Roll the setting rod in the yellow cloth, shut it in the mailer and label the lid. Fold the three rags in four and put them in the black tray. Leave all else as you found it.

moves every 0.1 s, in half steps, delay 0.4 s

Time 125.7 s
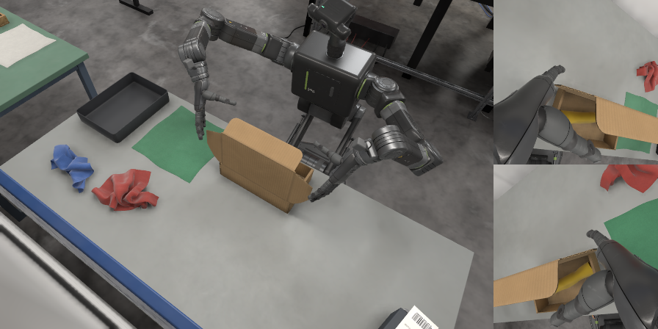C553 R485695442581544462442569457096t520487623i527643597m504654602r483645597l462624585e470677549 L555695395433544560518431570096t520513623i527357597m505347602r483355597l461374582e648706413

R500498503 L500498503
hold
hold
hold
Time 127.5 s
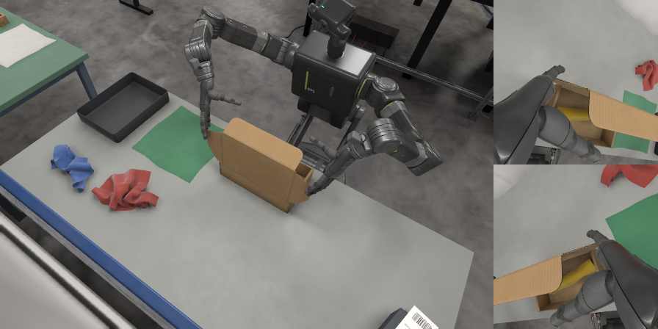C553 R490696443580544460441569458096t520487623i527643597m505654602r483645597l462624585e470676550 L553695401432544559516431570096t520513623i527357597m505347601r483355597l461374582e647706412

R516496507500508500500m499497504 L500496518500494500500m499506506
R518498506500508500500m501496505 L498498520500492500500m500504505
R519498505499508498500m502495506 L497496521501492502500m502504504
R519498505500510497500m502494506 L497496521501490502500m503504504
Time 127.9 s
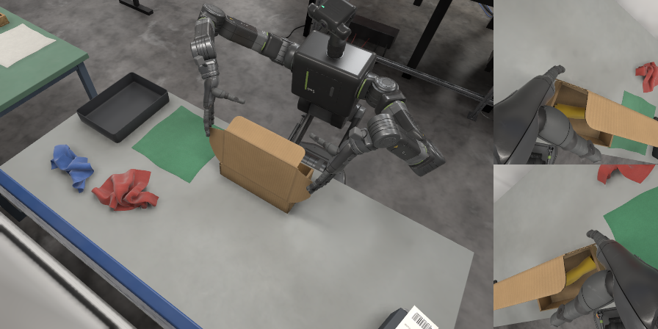C553 R492695445579544456440569460096t520487623i527643597m504655600r483645597l462624585e470675554 L554695403429543556514431571096t520513623i527357597m504344600r483355597l461374582e650707413

R518496503500510497500m502495505 L495496519501490502500m503501501
R518498503499510498500m499498502r501499501 L494498518501490502500m501500499
R515498503499508498500m497502497 L496498514501492502500m498498497
R511498501499506498500m495505494 L496498511501494502500m495498498
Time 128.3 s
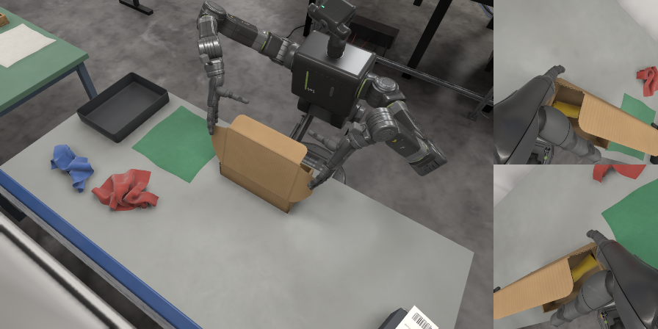C553 R495695446576543451437569464096t520487623i527643597m505652603r482645597l462624585e471674556 L553695407426543552509431571096t520513623i527357597m505347603r483355597l461374582e651707413

R506498500m493507492 Lm493498498
Rm494504495 Lm492501501
Rm496502497 Lm494503503
Rm499498503 Lm497504505
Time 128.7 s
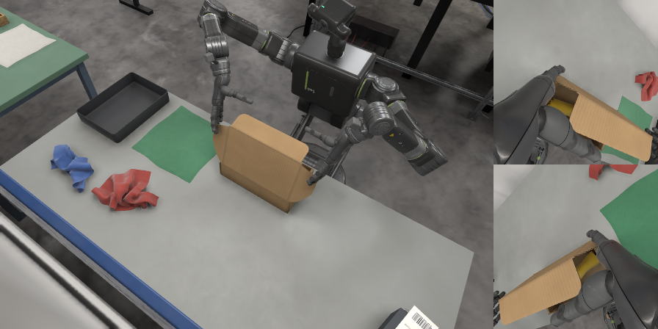C553 R498695446573542446436570468096t520487623i527643597m506651604r483644598l462624585e472672557 L552695409422543547505430572096t520513623i527357597m507347601r483355597l461374582e651706413

Rm503495506 Lm501504505
Rm507492509 Lm505504505r499500500
R494498505m509492508 L506498498m507504505r500499500
R486498509m507493506 L514498491m508503503
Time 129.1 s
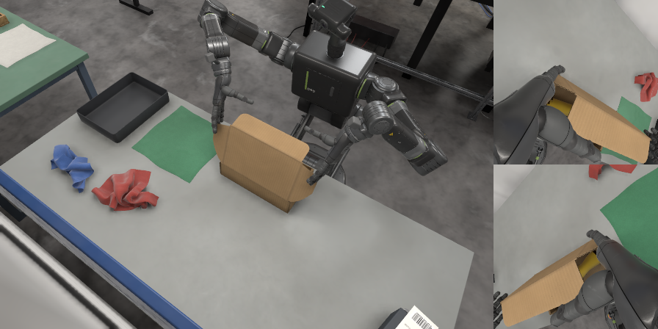C553 R499695445573542446436570468096t520487623i527643597m501656598r483644598l462624585e472672557 L552695410422542546505430572096t520513623i527357597m500346601r483355597l461374582e651706413

R476498512498498501500m502498502 L521498482500502503500m505500500
R470498514496496501500m495504497 L526498475498504504500m499497495r500500499
R468498514496496501500m489506494 L526498475497504503500m492495494r500499498
R472500513496496501500m489508491 L522500479497502503500m489496494r500500499
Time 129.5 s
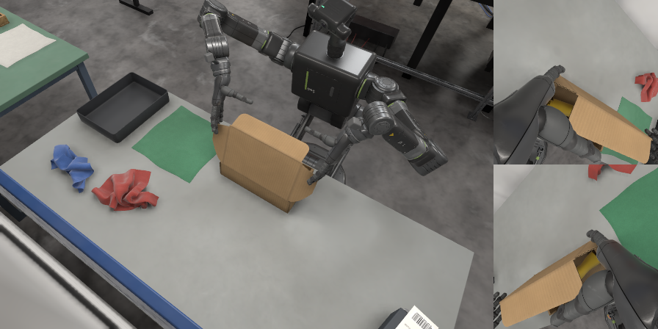C553 R498695446573542446436570468096t520487623i527643597m509649606r483644598l462624585e472672558 L552695409422542546505430572096t520513623i527357597m507349605r482355597l461374582e652706413

R483502511490498503500m489508488 L517502489492502509500m491497496r500500501
R489506512480498507500m499503496 L515506493486504517500m499500500
R493512511474498509500m504498502 L515512496482502523500m503501502
R492518509471498509500m506496506e487546537 L510518497481502524500m504502503r500501500
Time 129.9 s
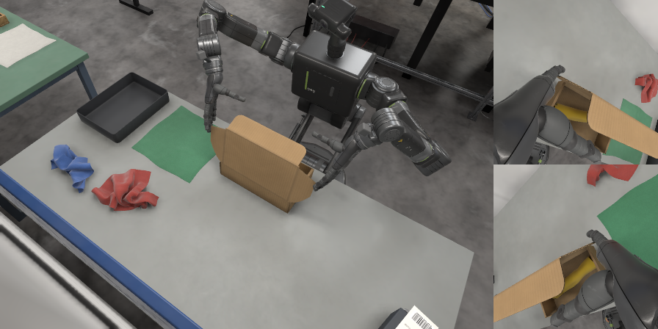C553 R491695448574541447436569465096t520487623i527643597m504652603r483644598l462624585e470675560 L557695404423542548508431572096t520513623i527357597m506346601r482354596l461374582e655708414

R495522507471498509500 L509520498481502524500r500499499
R497522505469498510500m502499502 L506522498481502524500r500500499
R498522504468500509500m501499501 L503522500481500527500
R500520500470502507500 L500522500481498527500r500501501
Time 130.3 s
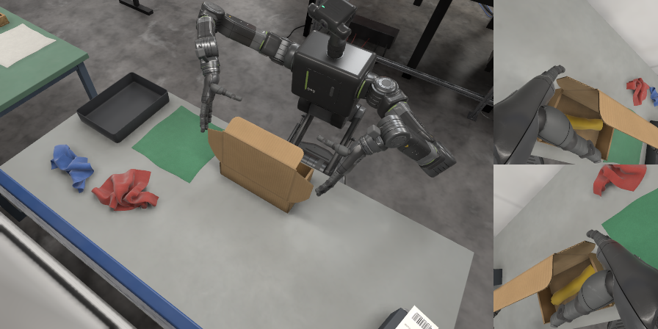C553 R489697450573537442434560455096t520487623i527643597m501656599r483644598l462624585e469680566 L560697402418536545517441579096t520513623i527357597m503346600r482355598l461374582e663713416

R500522497470502507500 L497522500482498525500e541518523
R500522494471502509500 L496522498482498523500
R499518496477502506500 L496518498485498520500
R502512496483500504500 L496514498487500516500
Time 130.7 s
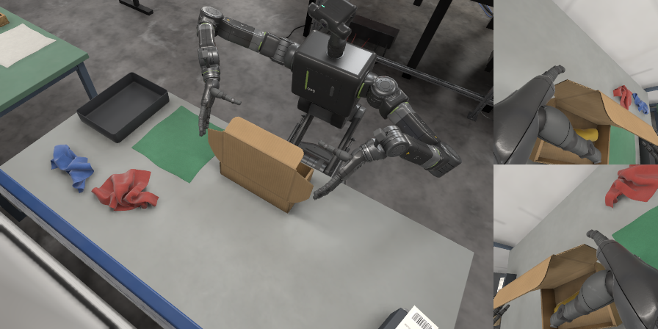C553 R488702450571528435431544442096t520487623i527643597m504653602r483644598l462624585e467689573 L560702401413527541527457586096t520513623i527357597m504347602r482355597l461374582e672719421

R502506499488500502500
R500502500
hold
R501498502
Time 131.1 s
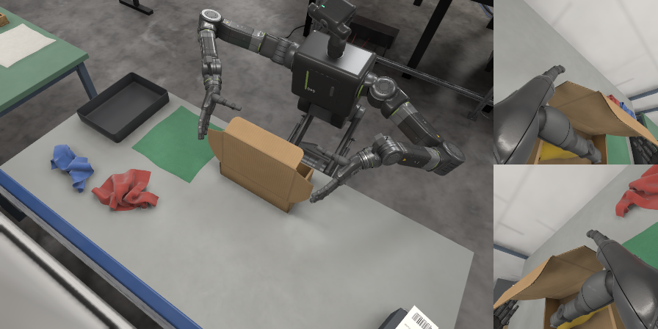C553 R487706449569519430428528436096t520487623i527643597m504653602r483644598l462624585e466693576 L559706401409518538532472591096t520513623i527357597m504347602r482355598l461374582e679723425

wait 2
R504498499 L497498505
R509498498 L494498508
R515498496 L491498511
R517498496 L490498513
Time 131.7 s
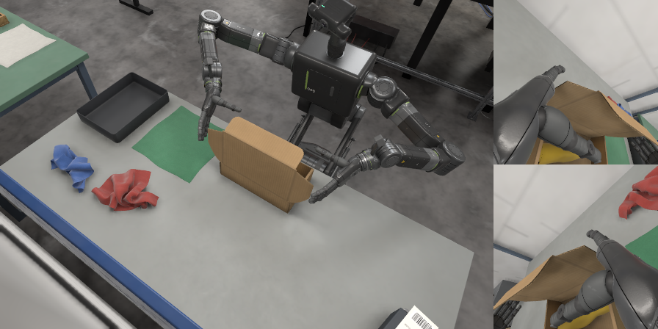C553 R488707448569517430428526435096t520487623i527643597m504653602r483644598l462624585e466694576 L559707400409517537533474591096t520513623i527357597m504347602r482355598l461374582e680724426

R516498497 L492498515
R513496503 L496498514
R511496507 L503498513
R509498511 L507498515
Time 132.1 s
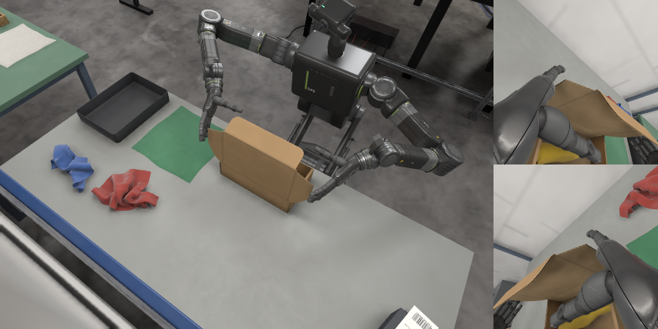C553 R489707447569517430428526435096t520487623i527643597m504653602r483644598l462624585e466693575 L557707401409517537532474591096t520513623i527357597m504347602r482355598l461374582e679724425

R512498514r499500500 L509498516
R513498515 L509498516
R514498514500502500500r498500501 L509498516501498502500r500501500
R515498511r499499502 L505498519500496503500
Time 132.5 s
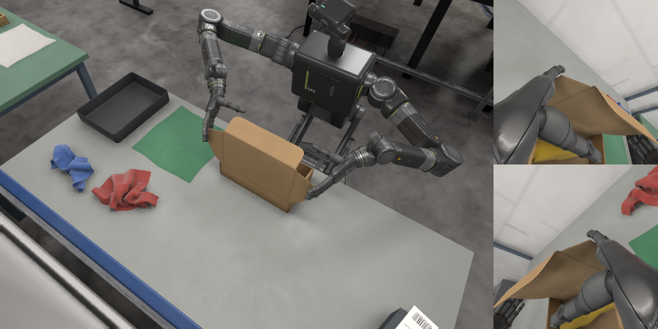C553 R491707447569517430428526435096t520487623i527643597m504653602r483645597l462624585e466692575 L556707404409517537532474591096t520513623i527357597m504347602r482355597l461374582e678724425

R516498510500504500500r500497503 L503496519500496500500
R518498509500504500500r501497504 L501496520500496500500r500502502
R519498507500504500500r501500500 L500496518r501504505
R521496506502502499500r502499501 L500498518500496500500r501503505
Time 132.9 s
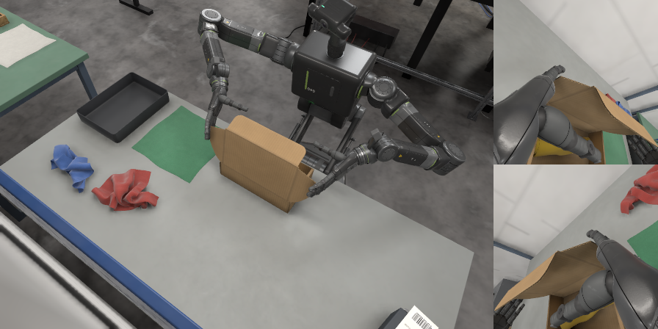C553 R494707450569517429428526436096t520487623i527643597m504653602r482646596l462624585e467694577 L558707407409517537532474591096t520513623i527357597m504347602r482354596l461374582e681724426

R519498505502502499500r502502497 L497498518502496499500r501503505
R520496502502504499500r502504495 L495496519503498497500
R521496500503504497500 L492496522503498497500r501508509
R523496499503502497500i500500501m500499501r500503495 L491496523504498499500m500501502r501509511
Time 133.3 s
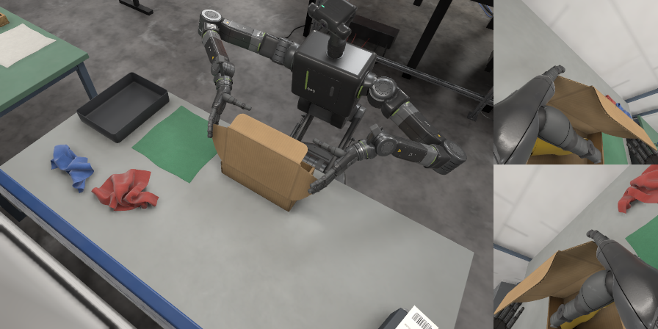C553 R496707451566517427426526438096t520487623i527643597m504653602r482648594l462624585e467695578 L558707410407517534529474592096t520513623i527357597m504347602r482353594l461374582e681723426

R521496500502500499500i500497504m501497505r499498502 L491496521503500500500m501502503r501510511
R518496500r499494508 L491496518501502502500m501503504r501510511
Ri498494507m502496506r499493509 L490496513501502502500m502504505r501507508
R513498497i497496505m503491511 Lm502504504r502508508
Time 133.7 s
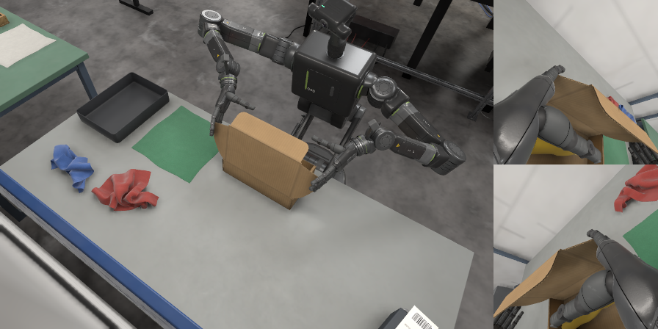C553 R499706452563518425423527442096t520487623i527644595m504655600r483651589l462624585e466695578 L558706412406519530524473593096t520513623i527357596m504346601r482351593l461374582e680723426

Ri496498502m503494506r500495506 L495498507m501501500r502507507
Ri496501498m503499501r500496505 Lm500497495r503506506
Ri496504495m501503496r500498503 Lm499496495r502503503
R504500499502498499500i498505494m499503495r501498503 Lm499498498r502501501
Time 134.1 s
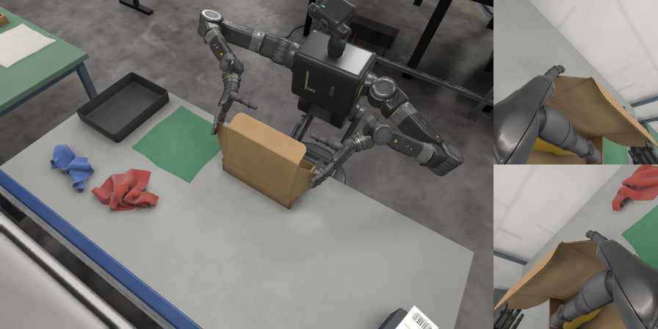C553 R501706452562519424422528444096t520487623i528642599m504656599r482647594l462624585e466694577 L557706414406520527521472594096t520513623i527357596m505348604r482355597l461374582e678724425

Ri502505494m498501499r501498503 Lm499500501r500498499
R509498498502500499500i503501499m498499501r501497504 L497496505503502500500r500498499
R513496497503500497500i503499501r500496505 L492496509504500499500r499499499
R518492493506502495500i502498503r500495506 L488494510506498495500r498501501
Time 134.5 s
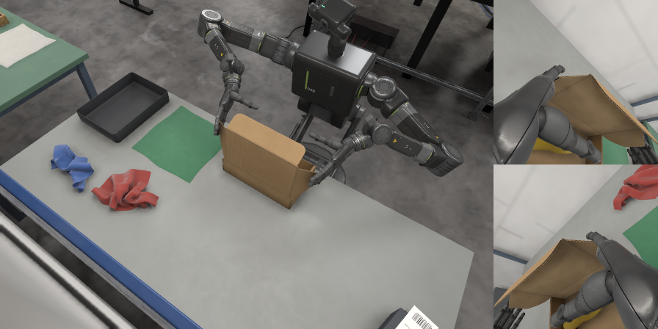C553 R501706452562519424422528443096t520487623i524642599m507653602r482645597l462624585e466694576 L557706415406519528522472593096t520513623i527357596m505346601r483358600l461374582e678724424

R519490489508504494500r499497504 L483492514508496494500m500501501r497498497
R521490488509504492500r499500500 L482490515510496494500r496497495
R519490489509502492500r499503495 L483490514510496494500r496497495
R518490490509502492500r500504495 L486490512510498494500r497497495
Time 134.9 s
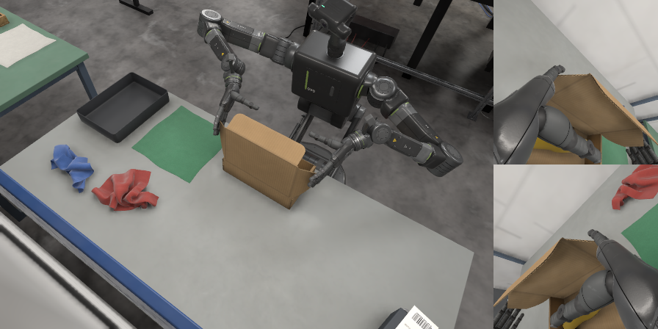C553 R502706452561520424422529445096t520487623i526645595m505654602r483647596l462624585e466693575 L556706415406519528522470593096t520513623i527357596m504346601r483352595l461374582e677724424

R515490490509502492500r501504495 L485490510512498495500m500502502r499497495
R515488490508500491500r502504495 L485490510513500494500m501503502r502496494
R512488490509500489500i500500499r502503495 L484488509513500494500m501504504r503500500
R512488490509500489500i500502497r502501499 L485488507512500495500m502504504r502502503
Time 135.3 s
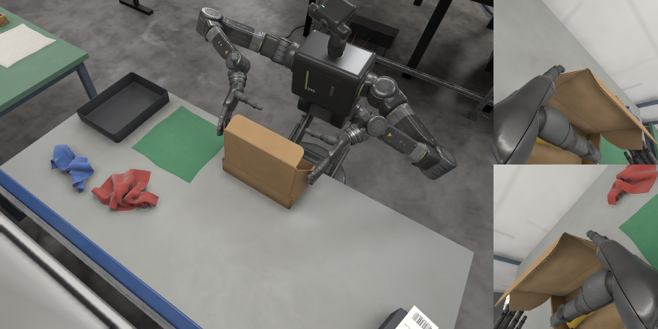C553 R505704450559523423421536450096t520487623i527644597m504653602r481647595l462624585e466688571 L553704417406523525516464592096t520513623i527357596m504346601r480351592l461374582e670723420

R511488491508500491500m500500501r500499501 L487488506512500495500i499501502m502503504r501505507
R511486491508500491500i499500500m500499502r499498503 L490490506513502497500m502504505r501506508
R508486491508498491500i500498503m500497504r498494508 L488488505513502497500i500500501r501507509
R507488489508498491500m501496504r499493508e500494482 L488488505513502497500i500500499m500504505r501509511
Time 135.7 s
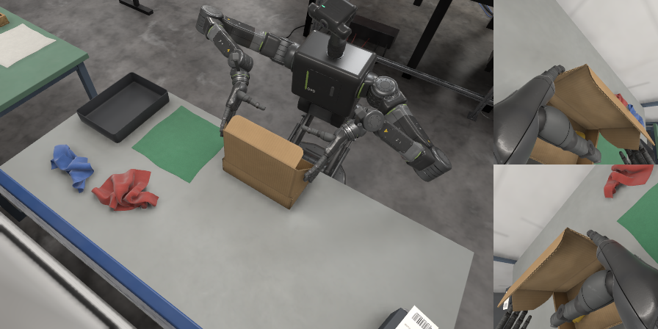C553 R507703448559524423423544455096t520487623i527644596m504654601r483651589l462624585e467684567 L550702419406525525512456589096t520513623i527357596m504347602r481348588l461374582e663722417

R505488491508498491500i500498503m502498502r500495506 L487488503513502497500m499503504r501509510
R505490493506498492500m503499501r502493507 L490490503510502497500i500500499m498502503r501506506
R506490495504498492500i500501499m503498502r503493508 L494492502509502498500m498499499r501500499
Ri501503495m503497503r503494507 L497494503m497497496r501496495
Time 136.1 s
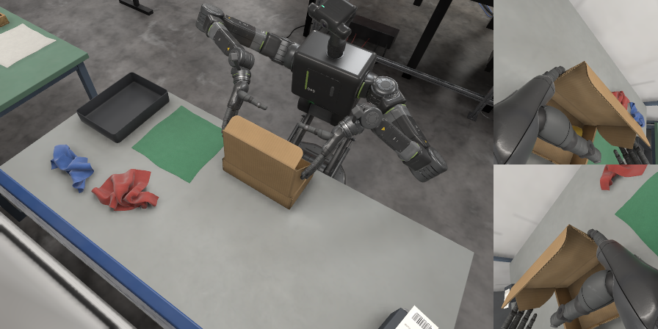C553 R509701446560525424426552458096t520487623i527645595m504656600r482649592l462624585e468680564 L548701419407525527510448585096t520513623i526357598m506348603r482353595l461374582e659720415

Rm501496504r502496505 Lm498496494r501495494
Rm499496504 Lm499496494r501494492
Ri500502497m497496504r501499501 Lm500497495r500495494
Ri500502497m496497504r500501499 Li500502502m501500500r499498498
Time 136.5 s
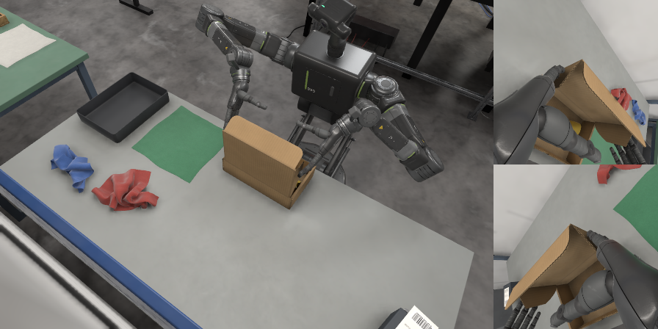C553 R509699444562526425429559461096t520487623i527645596m506655601r482644598l462624585e468679562 L546699419408526529509442581096t520513623i527357596m504348605r483359602l461374582e655718414

Ri500502498m496497504r500503497 Li500504505m502502504r499502504
Rr499504495 Li501504505m501503505r499505506
R503498500500498500500i500501499m498497504r499504495 Li501504505m501503504r499505506
Ri500498502m500496505r499501499 Li501504505m500501501r499504505
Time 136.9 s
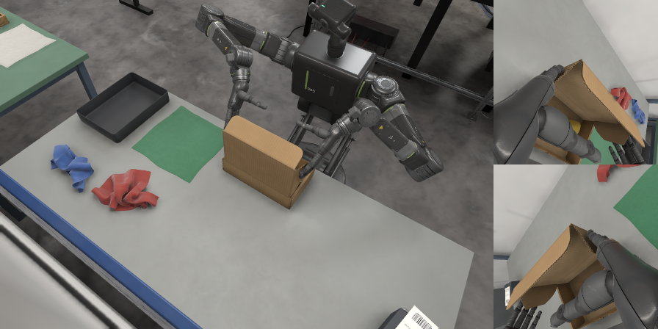C553 R509699444562525426429559461096t520487623i527645595m505653602r483642600l462624585e468679562 L546699419408526529509441580096t520513623i527355595m503344598r483351592l461374582e655718414

Rm501495505r500499501 Li501504505m501500499r500506506
Rm503500500r500498503 Li501503504m501500499
R506500500i500499501m505502496r500498502 Li501501502m500501501r500503503
Rm505502497 Li501499499r501500500
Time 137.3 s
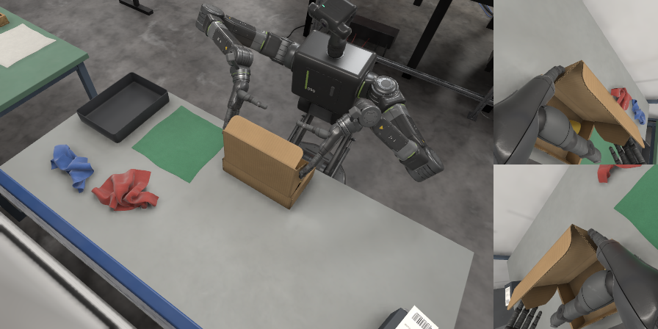C553 R509699444562526426429559461096t520487623i527647593m502654601r482646596l462624585e468679561 L546699419408526529509441580096t520513623i527357597m504346601r482354596l461374582e655718414

Ri499497503m505501497r500500499 Li501496495r501497497
Ri498496505m500498502r500499501 Li500496495r501496496
Ri497494507m497498503r500497503 Li500496495r501496495
Ri498495506m496498504r500496505 Li500496495r500497497
